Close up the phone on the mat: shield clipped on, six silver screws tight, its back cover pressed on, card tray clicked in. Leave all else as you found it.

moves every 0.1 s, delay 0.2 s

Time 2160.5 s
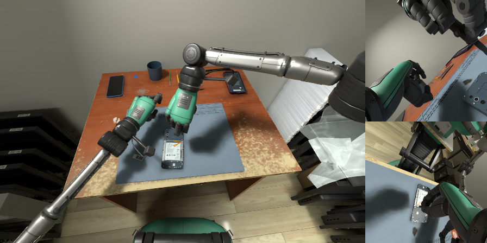C553 R503599318494599510468507405000t513538624i521548622m504554623r491533567l481534562e578534295 L479604348527564572461576448011t517471607i518435608m506457574r490460566l479460560e413592229 E500544

R500500500500503500500
hold
hold
R500500500
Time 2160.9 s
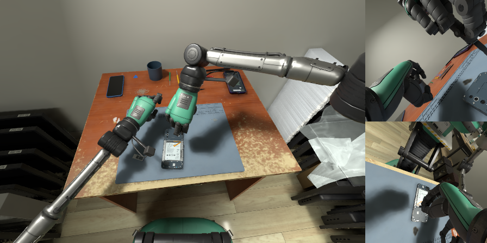C553 R503599319494599510465507407000t513538624i521548622m504554623r491533567l481534562e579535295 L479604348527564572461576448011t517471607i518435608m506457574r490460566l479460560e413592229 E500544

hold
R500501500
hold
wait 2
R500499500
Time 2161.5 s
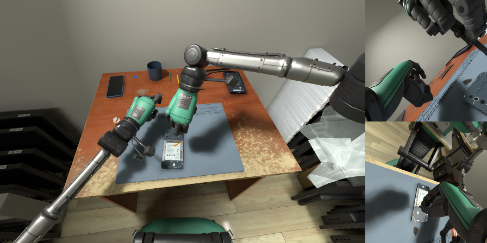C553 R503599319494599510465507407000t513538624i521548622m504554623r491533567l481534562e579535295 L479604348527564572461576448011t517471607i518435608m506457574r490460566l479460560e413592229 E500544

R500498500
R500498500500501500500
R500499499500502500500
R500500499500503500500
R500500499500504500500
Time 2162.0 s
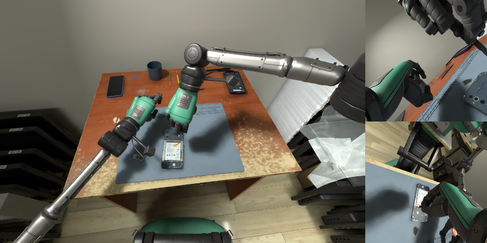C553 R503598319495599510464507407000t513538624i521548622m504554623r491533567l481534562e579535294 L479604348527564572461576448011t517471607i518435608m506457574r490460566l479460560e413592229 E500544

hold
R500500500
hold
hold
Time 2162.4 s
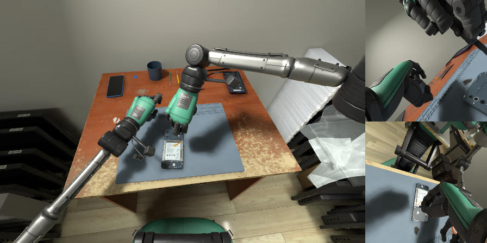C553 R503599319495599510460507408000t513538624i521548622m504554623r491533567l481534562e580535294 L479604348527564572461576448011t517471607i518435608m506457574r490460566l479460560e413592229 E500544

hold
R500499500500502500500
R500499499500504500500
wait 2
R500500500
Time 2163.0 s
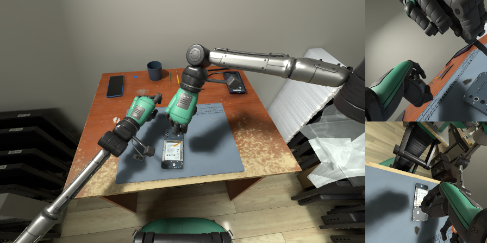C553 R503599318495599510457507410000t513538624i521548622m504554623r491533567l481534562e581535294 L479604348527564572461576448011t517471607i518435608m506457574r490460566l479460560e413592229 E500544

hold
hold
R500500500500502500500
R500500500500504500500
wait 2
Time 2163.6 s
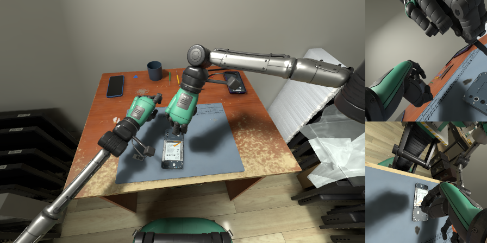C553 R503599318496599510455507411000t513538624i521548622m504554623r491533567l481534562e581535294 L479604348527564572461576448011t517471607i518435608m506457574r490460566l479460560e413592229 E500544

R500499499500502500500
R500499499500504500500
hold
hold
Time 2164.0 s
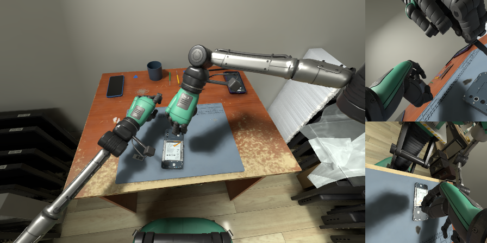C553 R503599318496599510452507413000t513538624i521548622m504554623r491533567l481534562e582535293 L479604348527564572461576448011t517471607i518435608m506457574r490460566l479460560e413592229 E500544

R500500500
R500501500
hold
R500501500
hold
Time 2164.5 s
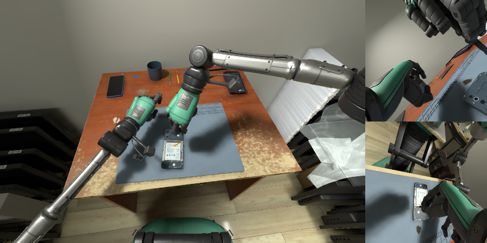C553 R503599318496599510451507413000t513538624i521548622m504554623r491533567l481534562e582535293 L479604348527564572461576448011t517471607i518435608m506457574r490460566l479460560e413592229 E500544

hold
hold
R500499500
hold
R500499500500501500500
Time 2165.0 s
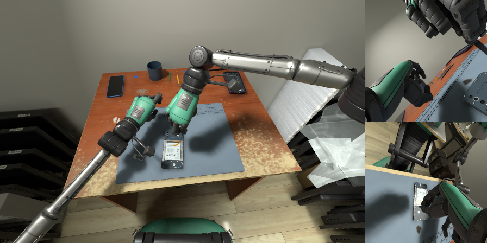C552 R503599318496599510451507413000t513538624i521548622m504554623r491533567l481534562e582535293 L479604348527564572461576448011t517471607i518435608m506457574r490460566l479460560e413592229 E500544

R500499500500502500500
R500499500500504500500
R500499500500504500500
R500500499500503500500
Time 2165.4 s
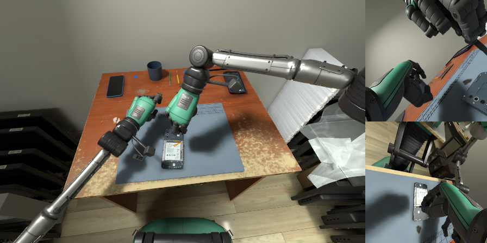C553 R503599318496599510449507414000t513538624i521548622m504554623r491533567l481534562e583535293 L479604348527564572461576448011t517471607i518435608m506457574r490460566l479460560e413592229 E500544

R500500499
hold
hold
R500500500500502500500
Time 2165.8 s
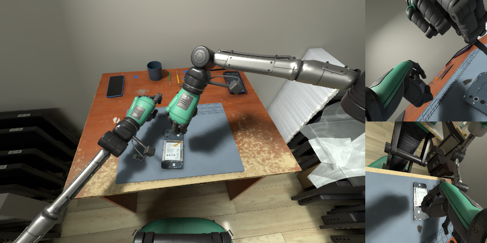C553 R503599318497599510446507416000t513538624i521548622m504554623r491533567l481534562e583535293 L479604348527564572461576448011t517471607i518435608m506457574r490460566l479460560e413592229 E500544

R500500500500504500500
hold
hold
R500499500500502500500
R500499500500504500500e502496499
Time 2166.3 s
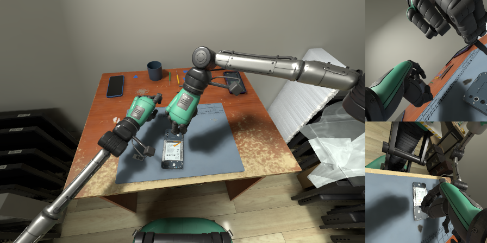C553 R503599318497599511443507418000t513538624i521548622m504554623r491533567l481534562e584535293 L479604348527564572461576448011t517471607i518435608m506457574r490460566l479460560e413592229 E500544

hold
hold
hold
hold
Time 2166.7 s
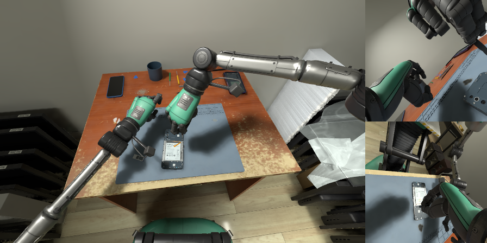C552 R503599318497599511441507420000t513538624i521548622m504554623r491533567l481534562e585535292 L479605348527564572461576448011t517471607i518435608m506457574r490460566l479460560e413592229 E500544

hold
R499500499500502500500
R499500499500504500500
hold
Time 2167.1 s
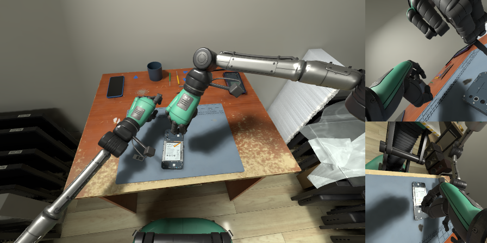C552 R503599318498599511440507420000t513538624i521548622m504554623r491533567l481534562e585535292 L479605348527564572461576448011t517471607i518435608m506457574r490460566l479460560e413592229 E500544

hold
hold
R500499500500502500500
R500499500500503500500
R500499500500503500500
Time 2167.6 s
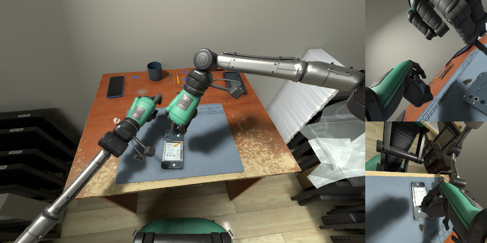C552 R503599318498599511438507422000t513538624i521548622m504554623r491533567l481534562e586535292 L479605348527564572461576448011t517471607i518435608m506457574r490460566l479460560e413592229 E500544

hold
hold
R500500499500502500500
R500500499500503500500
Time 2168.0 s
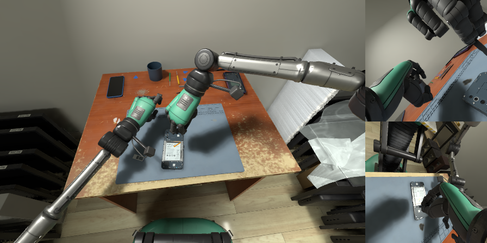C552 R503599318498599511435507424000t513538624i521548622m504554623r491533567l481534562e586535292 L479605348527564572461576448011t517471607i518435608m506457574r490460566l479460560e413592229 E500544

R500500500500503500500
hold
hold
hold
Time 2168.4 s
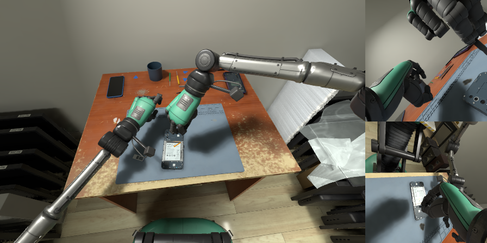C552 R503599318499599511432507427000t513538624i521548622m504554623r491533567l481534562e587535292 L479605348527564572461576448011t517471607i518435608m506457574r490460566l479460560e413592229 E500544

R500499499500502500500
R500499499500503500500
R500499499500503500500
R500500500
hold
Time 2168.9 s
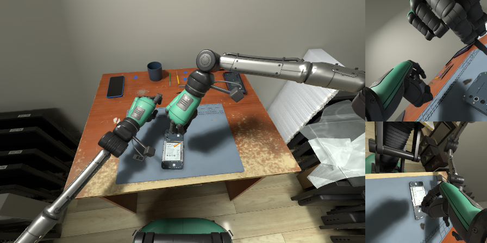C552 R503599318499599511430507429000t513538624i521548622m504554623r491533567l481534562e587535291 L479605348527564572461576448011t517471607i518435608m506457574r490460566l479460560e413592229 E500544

R500500500
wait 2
R500500500
hold
R500501500
hold
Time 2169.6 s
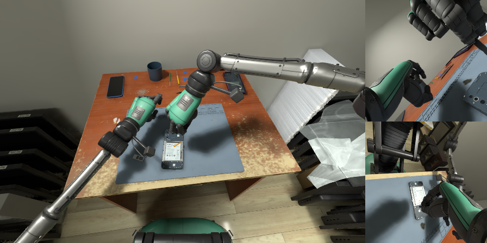C552 R503599318499599511430507429000t513538624i521548622m504554623r491533567l481534562e587535291 L479605348527564572461576448011t517471607i518435608m506457574r490460566l479460560e413592229 E500544

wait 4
R500501500
hold
R500501500500503500500
R500500500500507500500
R500501500500512500500
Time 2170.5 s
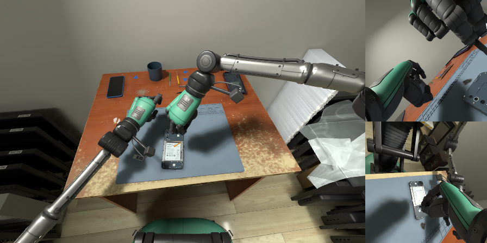C552 R503599318499599511430507429000t513538624i521548622m504554623r491533567l481534562e588535291 L479605348527564572461576448011t517471607i518435608m506457574r490460566l479460560e413592229 E500544

R499501499500514500500e508495497
R499500499499515500500
R499500499499515499500
R499500500500516499500
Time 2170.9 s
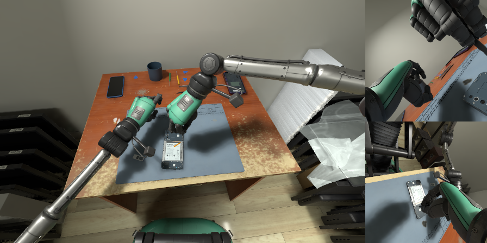C552 R503599318501599511419507441000t513538624i521548622m504554623r491533567l481534562e591533290 L479605348527564572461576448011t517471607i518435608m506457574r490460566l479460560e413593229 E500544

R499501500500515500500
R499501499500513500500
R500500500500510500500
R500500500500506500500
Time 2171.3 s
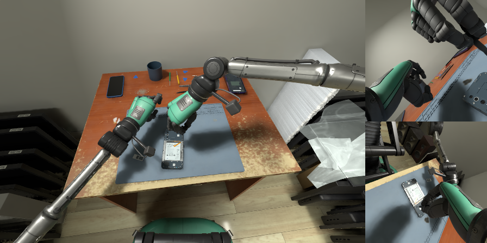C552 R502599318503599510409507460000t513538624i521548622m504554623r491533567l481534562e594532288 L479604348527564572461576448011t517471607i518435608m506457574r490460566l479460560e413592229 E500544

hold
hold
R499501499500504500500
R499501499500509500500
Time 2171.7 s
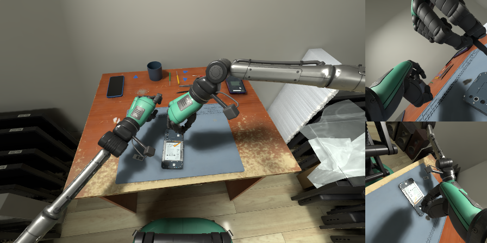C552 R502599318504599509406507467000t513538624i521548622m504554623r491533567l481534562e594532288 L479605348527564572461576448011t517471607i518435608m506457574r490460566l479460560e413592229 E500544

R499500499500515500500
R499500500500518500500e504490498
R499500500500519500500
R498501500500519500500
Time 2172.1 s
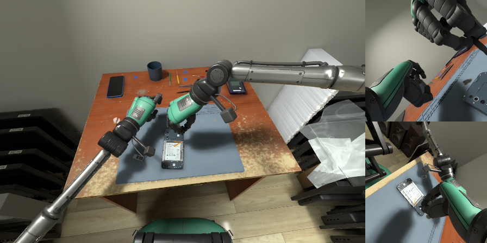C552 R502599317506599509402507481000t513538624i521548622m504554623r491533567l481534562e596530287 L479605348527564572461576448011t517471607i518435608m506457574r490460566l479460560e413592229 E500544

R498501500500519500500
R499500501499519500500
R499500501499520500500
R499500500500520500500e499492500
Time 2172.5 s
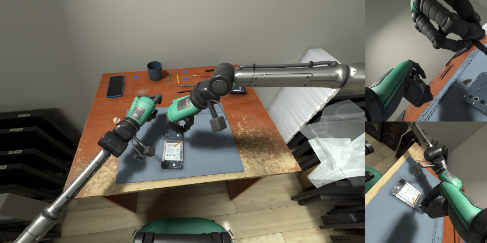C552 R501599317508599506401507510000t513538624i521548622m504554623r491533567l481534562e597526286 L479604348527564572461576448011t517471607i518435608m506457574r490460566l479460560e413592229 E500544

R499500500500519500500
R499501500500519499500
R499501501500517499500
R499500500500513500500
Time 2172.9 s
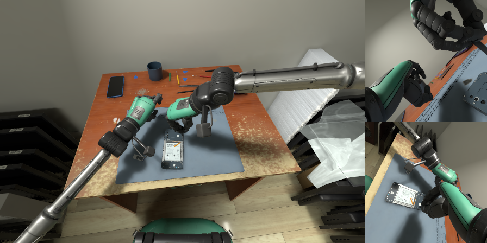C552 R501599318509599504406507533000t513538624i521548622m504554623r491533567l481534562e596524287 L479605348527564572461576448011t517471607i518435608m506457574r490460566l479460560e413592229 E500544

R499500500500507500500
hold
hold
hold
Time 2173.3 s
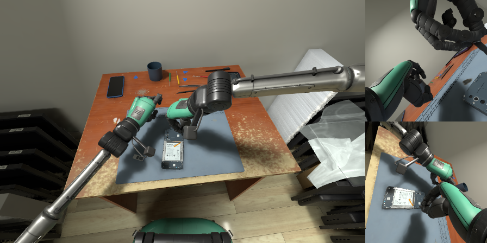C552 R501599318511599503412508547000t513538624i521548622m504554623r491533567l481534562e596525287 L479605348527564572461576448011t517471607i518435608m506457574r490460566l479460560e413592229 E500544

R500501500499505500500
R500501500499510500500
R499500500500514500500
R499500501500517500500e496501503
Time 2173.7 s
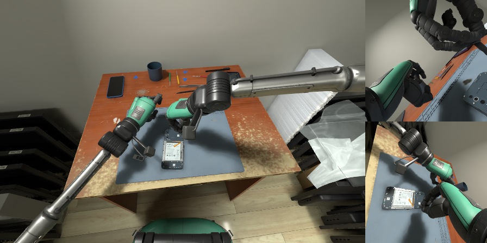C552 R501599318511599501414508551000t513538624i521548622m504554623r491533567l481534562e596525287 L479605348527564572461576448011t517471607i518435608m506457574r490460566l479460560e413592229 E500544

R499501501500519500500
R500501501500520500500
R500501501500520500500
R500500501500519500500
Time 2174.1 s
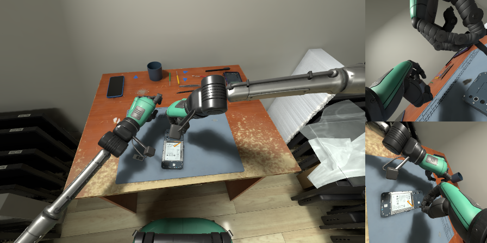C552 R500599318510599499429508570000t513538624i521548622m504554623r491533567l481534562e593526289 L479605348527564572461576448011t517471607i518435608m506457574r490460566l479460560e413592229 E500544

R499500501500519499500
R499501501499519499500e487501507
R499501502499520500500
R500501501500519500500
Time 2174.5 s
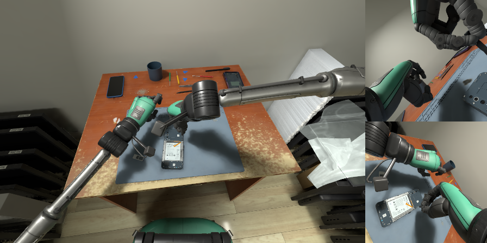C552 R500599318510599496450509586000t513538624i521548622m504554623r491533567l481534562e589528291 L479605348527564572461576448011t517471607i518435608m506457574r490460566l479460560e413592229 E500544

R500501501500516499500
R500501501500512499500
R500501500500507500500
R500501500500503500500
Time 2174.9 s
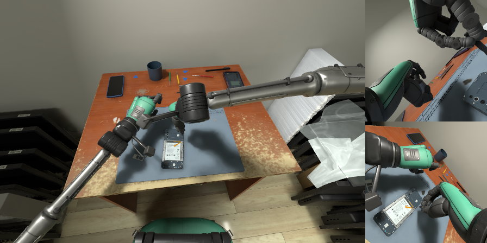C552 R500599319509599493473509596000t513538624i521548622m504554623r491533567l481534562e585529293 L479604348527564572461576448011t517471607i518435608m506457574r490460566l479460560e413592229 E500544

hold
hold
hold
R501501500500504500500
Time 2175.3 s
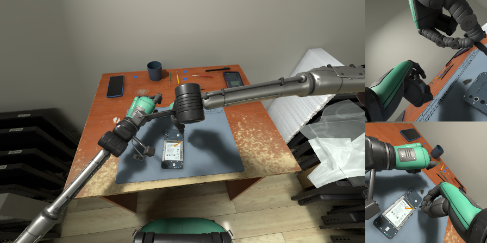C552 R500599319509599493477509597000t513538624i521548622m504554623r491533567l481534562e585529293 L479604348527564572461576448011t517471607i518435608m506457574r490460566l479460560e413592229 E500544

R501501500499509500500
R501501501499514500500e489499504
R500501501500516500500
R500501501500518500500
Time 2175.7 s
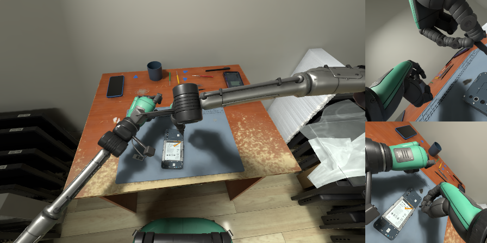C552 R500599319508599492488509599000t513538624i521548622m504554623r491533567l481534562e583529294 L479604348527564572461576448011t517471607i518435608m506457574r490460566l479460560e413592229 E500544

R500501500499519500500
R501501501499519499500
R501501501499518499500
R501501501500519499500
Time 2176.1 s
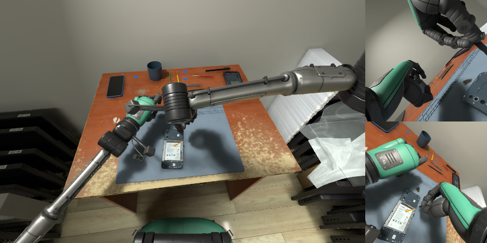C552 R500599320506599490514509599000t513538624i521548622m504554623r491533567l481534562e578531295 L479604348527564572461576448011t517471607i518435608m506457574r490460566l479460560e413592229 E500544

R500501501500519500500
R500501501500519500500
R501501501499519500500e488503502
R501501500499518500500
